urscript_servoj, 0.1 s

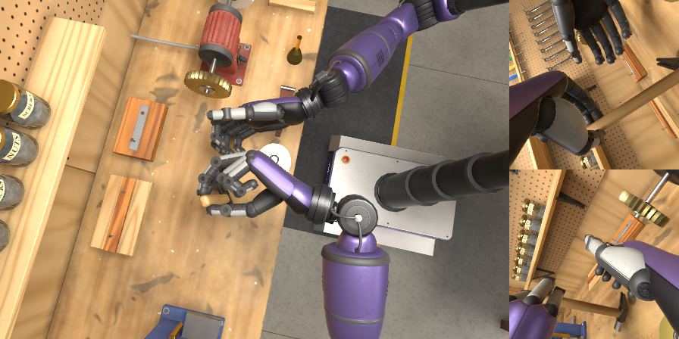R joints 31 19 -55 104 -3 -28 145, 766 147 214, 22 97 7, 93 -19 -32, 0, tips 113 167 140, 41 140 184, 9 147 195, -23 137 185, -55 120 159. L joints 55 44 -71 130 -13 -77 -5, 799 269 296, 82 54 -20, -55 83 -1, 22, tips 28 -59 217, 40 -108 219, 11 -107 218, -17 -75 98, -40 -73 88. Torso joints 578. Camera 688 295 1077, 3 -15 -99, -98 -21 0
servoj([0.5464, 0.3338, -0.9629, 1.8173, -0.0484, -0.4893, 2.5379]) # right
rq_move(255) # right
set_thumb([0.113, 0.167, 0.140]) # right
set_index([0.041, 0.140, 0.184]) # right
set_middle([0.009, 0.147, 0.195]) # right
set_ring([-0.023, 0.137, 0.185]) # right
set_little([-0.055, 0.120, 0.159]) # right
servoj([0.9519, 0.7755, -1.2366, 2.2646, -0.2290, -1.3363, -0.0861]) # left
rq_move(222) # left
set_thumb([0.028, -0.059, 0.217]) # left
set_index([0.040, -0.108, 0.219]) # left
set_middle([0.011, -0.107, 0.218]) # left
set_ring([-0.017, -0.075, 0.098]) # left
set_little([-0.040, -0.073, 0.088]) # left
set_torso([0.578])

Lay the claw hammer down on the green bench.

servoj([0.5455, 0.3360, -0.9646, 1.8111, -0.0473, -0.4703, 2.5377]) # right
set_thumb([0.113, 0.167, 0.139]) # right
set_little([-0.056, 0.120, 0.159]) # right
servoj([0.9864, 0.6315, -1.2413, 2.1353, -0.2756, -1.5004, -0.0975]) # left
rq_move(244) # left
set_thumb([0.030, -0.088, 0.207]) # left
set_index([0.039, -0.093, 0.214]) # left
set_middle([0.010, -0.094, 0.213]) # left
set_ring([-0.017, -0.075, 0.097]) # left
set_little([-0.039, -0.073, 0.088]) # left
set_torso([0.579])
